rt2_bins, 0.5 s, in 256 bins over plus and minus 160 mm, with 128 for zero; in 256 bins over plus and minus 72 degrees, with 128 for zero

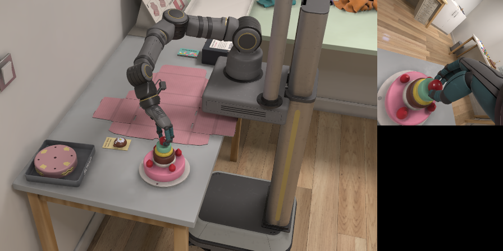R 233 450 136, 0 -1 -100, -78 63 -1, 21, tips 13 22 104, 18 56 105, 4 56 105. Base. Camera -126 1564 1120, 19 -76 -62, -97 -25 1

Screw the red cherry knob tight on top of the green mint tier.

0 127 128 128 128 127 54 235 128 128 128 128 128 128 128 128 128 128 128 128
